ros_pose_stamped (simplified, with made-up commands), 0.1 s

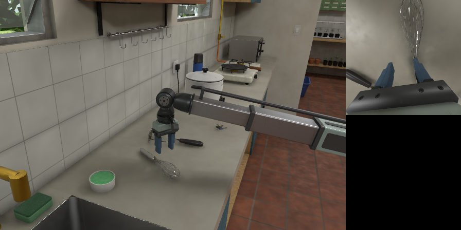R 810 -483 69, 0 0 -100, 97 24 0, 52. Camera 1168 438 627, -36 -85 -38, -93 38 3
pose: {position: {x: 0.8097, y: -0.4834, z: 0.0687}, orientation: {x: 0.615, y: 0.789, z: 0.001, w: 0.002}}
gripper: {position: 0.0522}

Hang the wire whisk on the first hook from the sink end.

pose: {position: {x: 0.8283, y: -0.5039, z: 0.0587}, orientation: {x: 0.618, y: 0.786, z: 0.001, w: 0.002}}
